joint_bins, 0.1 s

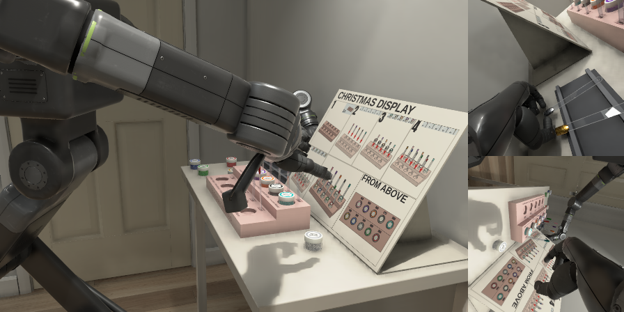R joints 98 59 -120 86 -5 46 7, 534 -216 177, 71 50 -50, -58 81 0, 25, tips 15 19 125, 15 75 126, 6 43 74, -10 40 66, -21 39 59. L joints 51 38 -42 53 91 -64 -66, 582 307 10, 4 -6 -100, -53 85 -7, 9, tips 17 -30 106, 18 -64 108, 6 -44 74, -10 -41 65, -22 -39 59. Torso joints 303. Base. Camera 488 -840 367, -13 96 -26, 99 13 0

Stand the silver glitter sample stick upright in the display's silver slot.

128 128 128 128 128 128 128 68 128 128 128 128 128 128 128 128 128 128 128 128 128 128 128 128 128 128 127 128 128 128 25 128 128 128 128 128 128 128 128 128 128 128 128 128 128 128 128 128 128 128
